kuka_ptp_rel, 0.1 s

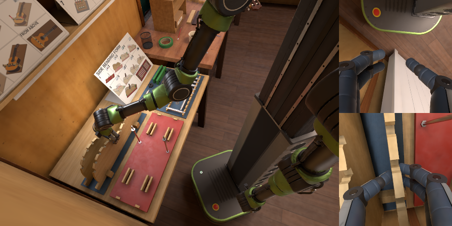R joints 2 21 63 -24 -58 -134, 622 -265 940, -8 7 -99, -76 64 11, 6, tips 0 -11 144, 12 12 146, -12 12 146. L joints -3 -17 40 2 -63 1, 35 220 661, 0 0 -100, -100 0 0, 34, tips 0 26 146, 12 -25 147, -12 -25 147. Torso joints 841. Base. Camera 388 295 1846, -9 -56 -83, -95 30 -10

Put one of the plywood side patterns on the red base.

R: PTP_REL {A1 0.00, A2 -0.32, A3 3.01, A4 0.55, A5 -2.46, A6 -1.18}
R: GRIP(0.0)
L: GRIP(34.1)
